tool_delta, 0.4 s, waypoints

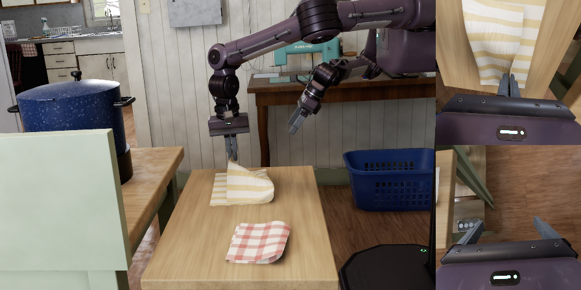R 226 430 1571, -56 83 6, 11 0 99, 110. L 10 423 1267, 5 100 5, -100 5 5, 2. Camera 1224, -2 29 96, 100 8 0

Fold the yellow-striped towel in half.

R500501500 L487543549495500500498
